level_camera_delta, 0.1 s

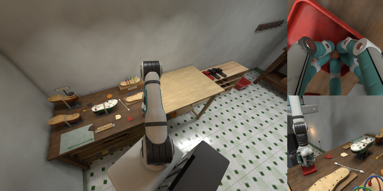R 29 952 615, 0 100 0, -18 0 -98, 17, tips 0 -15 147, 15 -3 147, 10 14 147, -10 14 147, -15 -6 147. Base. Camera 978, 0 75 66, 100 0 0

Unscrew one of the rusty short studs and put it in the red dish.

R500500500500500500504t500498500i502499500m501502500r498502500l498499500 B500500500
